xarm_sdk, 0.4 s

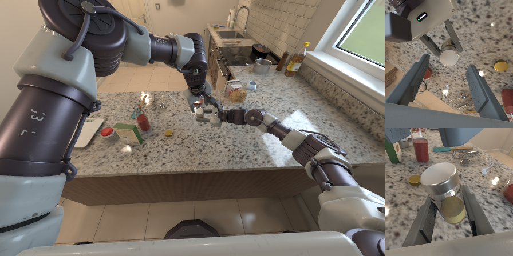R 663 -58 104, 42 85 -33, 89 -31 32, 41. L 630 -61 192, 29 -14 -95, -39 88 -25, 65. Camera 136 -5 598, 66 -3 -75, -4 -100 0
right.set_servo_cartesian([663.3, -57.8, 104.4, 135.5, -62.6, 111.8])
right.set_gripper_position(333)
left.set_servo_cartesian([629.8, -60.7, 191.7, -165.1, 11.8, -153.0])
left.set_gripper_position(530)

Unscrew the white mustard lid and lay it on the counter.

right.set_servo_cartesian([663.1, -57.9, 104.8, 135.4, -62.6, 111.9])
right.set_gripper_position(261)
left.set_servo_cartesian([635.0, -61.5, 175.4, -165.7, 12.3, -155.3])
